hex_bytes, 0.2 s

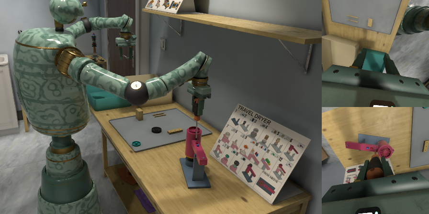R 171 482 1152, 1 100 1, -45 0 89, 33. L -199 401 1759, 0 100 -1, -89 0 -46, 50. Base. Camera 792, 1 38 93, 100 -3 0

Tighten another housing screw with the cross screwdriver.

7F681880380F802C02CAE8008008008008008008B0800800800
